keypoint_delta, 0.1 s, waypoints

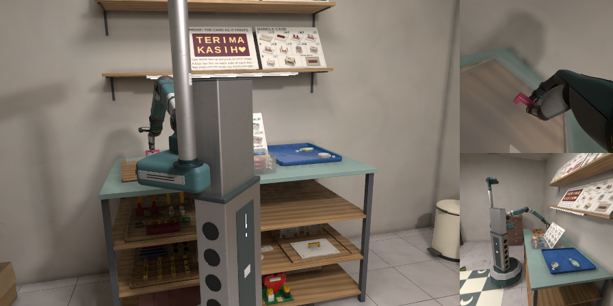R -461 383 1863, -9 99 9, -30 -12 95, 8, tips 15 34 124, 22 56 126, 5 57 125. Base. Camera 466, -1 22 98, 100 3 0

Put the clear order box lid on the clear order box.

R506459487498499507503501492t504530487i498479490m500490495 B500500500
